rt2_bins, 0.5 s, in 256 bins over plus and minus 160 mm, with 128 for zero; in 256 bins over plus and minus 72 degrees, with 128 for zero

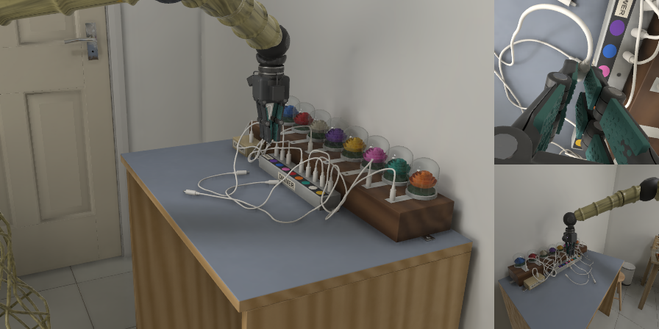R 843 -33 137, 0 -4 -100, 99 13 0, 11. Base. Camera 457 -1414 591, 22 91 -35, 97 -23 1

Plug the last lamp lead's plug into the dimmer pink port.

0 148 123 111 148 129 56 255 128 128 128
